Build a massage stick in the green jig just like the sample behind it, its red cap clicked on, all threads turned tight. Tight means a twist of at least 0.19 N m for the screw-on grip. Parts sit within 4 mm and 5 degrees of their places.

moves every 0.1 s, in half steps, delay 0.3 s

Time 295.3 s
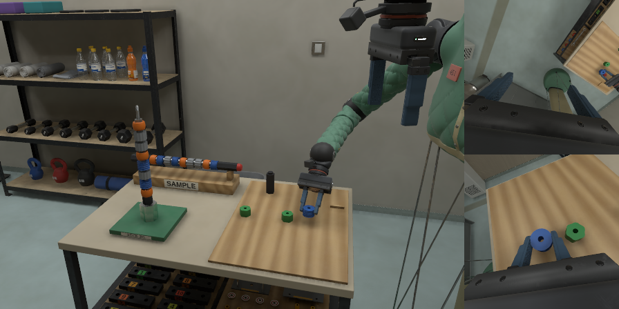C522 R557666536469571436410500543037e636618680 L558542399500600500493500600110e660507327

R414436519e442476493
R416436518498504501500e444478489
R414434519498504501500e445478486
R416436518500504500500
R414436519500504500500
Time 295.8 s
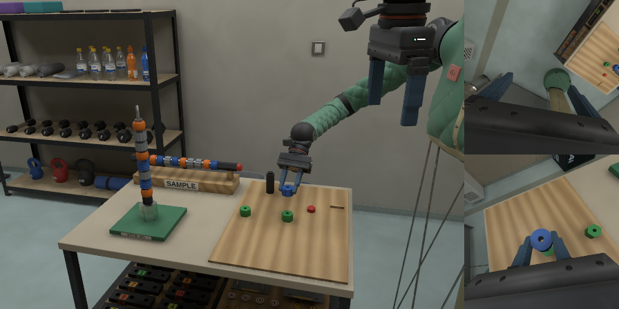C522 R537648540468571437411500545037e623611681 L557542399500600500493500600110e660507327

R416436518500504500500
R416438518501504502500
R416438518501504502500
R414436519498504501500
R415436521500504500500
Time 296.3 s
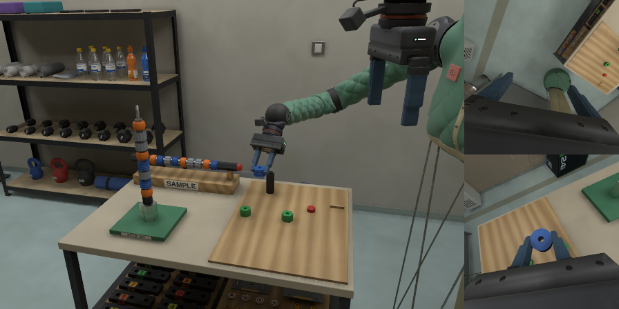C522 R514632545466571438413501548037e610606678 L557542399500600500493500600110e660507327

R417436520500504500500
R414434519501504502500
R416436518501504502500
R416436518498504501500
R417436520498504501500
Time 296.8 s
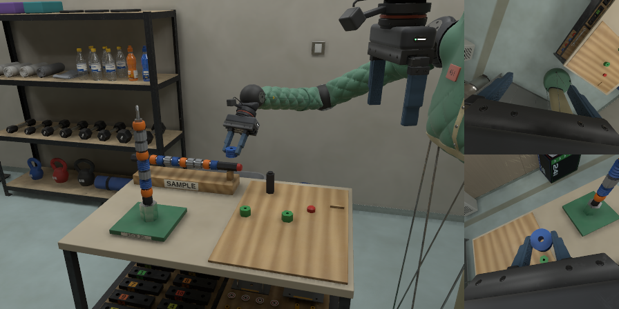C522 R491616549464571439414500551037e597601672 L557542399500600500493500600110e660507327

R415436521500504500500
R415436521501504502500
R416434518501504502500
R414434519500506500500
R416436518
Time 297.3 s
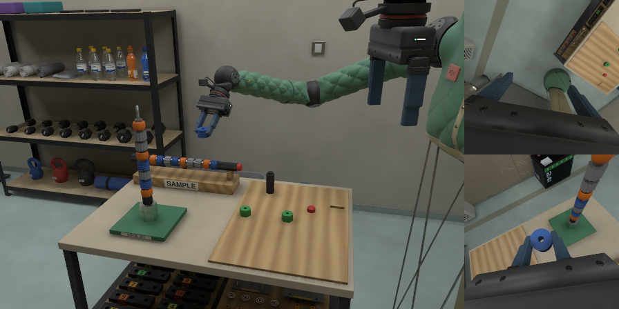C522 R468600554462571440416500554037e583594664 L557542399500600500493500600110e660507327

R417436520499504503500
R417434517499504503500
R426440504501504502500
R433446490
R448456477
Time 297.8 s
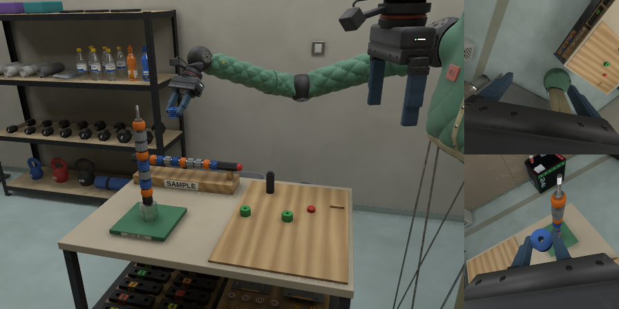C522 R444583558460571441417500556037e569584653 L557542399500600500493500600110e660507327

R463468474500502500500
R478478478
R490486485
hold
hold
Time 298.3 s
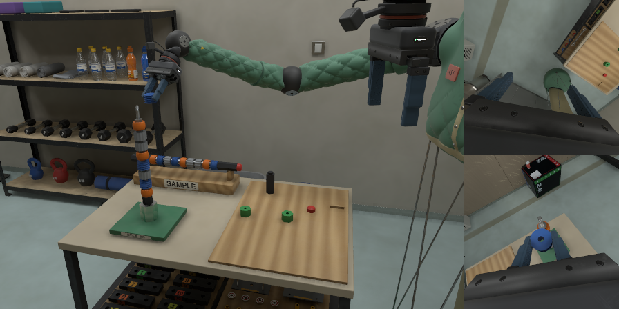C522 R428571555459571442418500558037e557575641 L557543399500600500493500600110e660507327

R502496503
hold
hold
R498498494
R490498485
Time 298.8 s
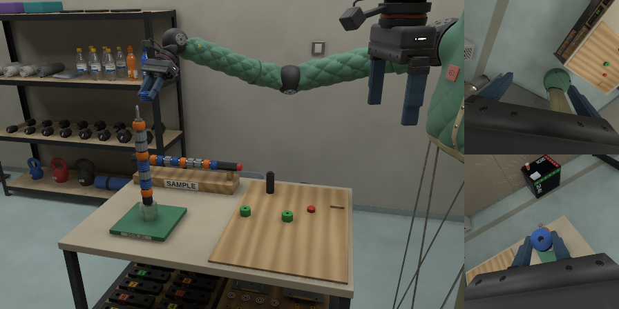C522 R426570553459571442419500558037e556574639 L558542399500600500493500600110e660507327

R483498475
R479498468
R480500470
R484500477
R492504491
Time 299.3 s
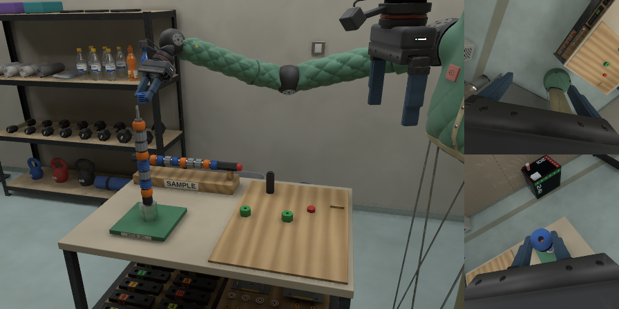C522 R424570549459571442418500558037e553573635 L558542399500600500493500600110e660507327

R499508498
R504512502
R504508502
R502504503
hold
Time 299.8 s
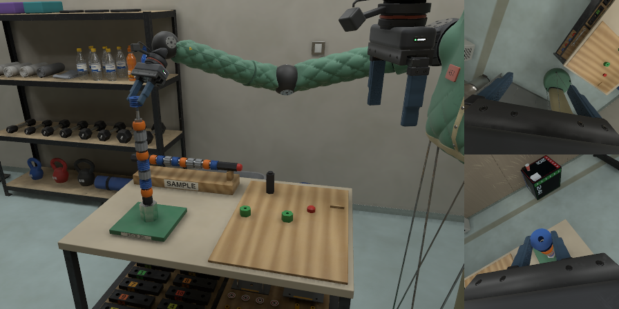C522 R420572544459571443419500558037e551572630 L557542399500600500493500600110e660507327

R503498501
hold
R504498502
R502506503
R502516503
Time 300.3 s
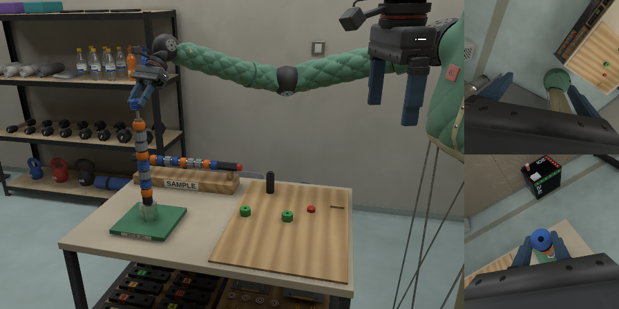C522 R420574544459571442419500558037e551573630 L557542399500600500493500600110e660507327

R502528503
R503536505
R502542503
R500530500500500500517
R501504502
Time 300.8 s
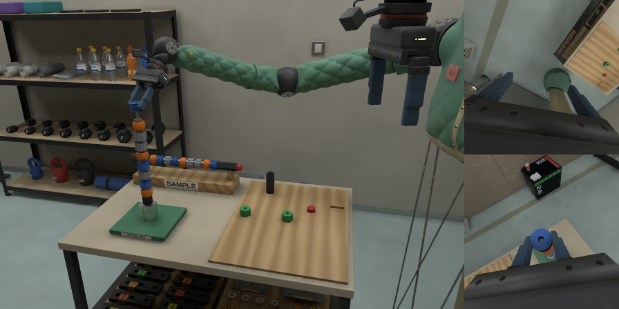C522 R420576544459570442419500558037e552574630 L558542399500600500493500600110e660507327

R505498504
hold
hold
hold
hold
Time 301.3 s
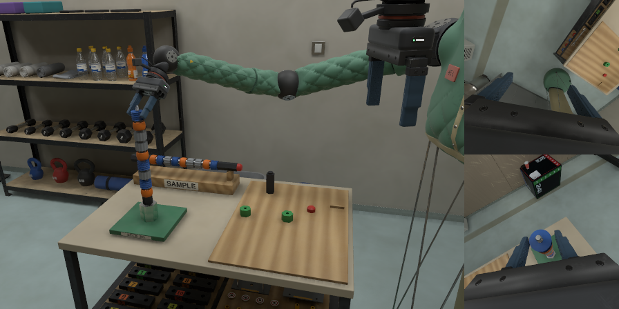C522 R420582544459571442419500558054e553577630 L557543399500600500493500600110e660507327

hold
hold
R511496512
R520494525
R536492546500498500500
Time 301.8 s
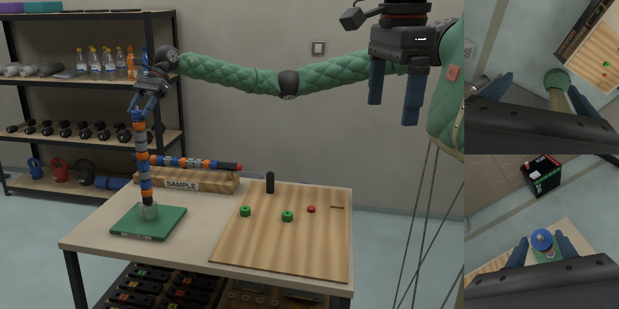C522 R420582544459571442419500558054e553577630 L557542399500600500493500600110e660507327

R549496559502496499500
R562510557505490497500
R572528546508480494500
R581544537512472492500e523520528
R588554535515466490500
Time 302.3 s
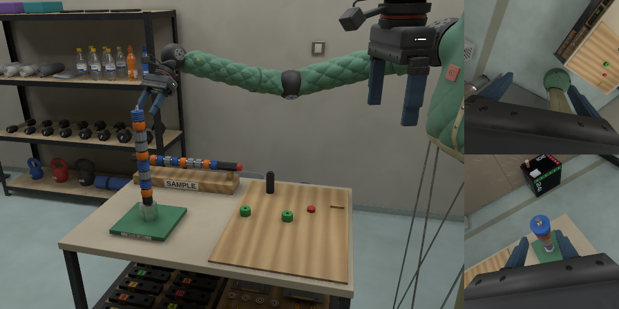C522 R426582552460571443418499557054e557579639 L558542399500600500493500600110e660507327

R594562533518464490500
R596560535519464492500
R597560536520464494500
R594558536518462495500
R595560537518462495500
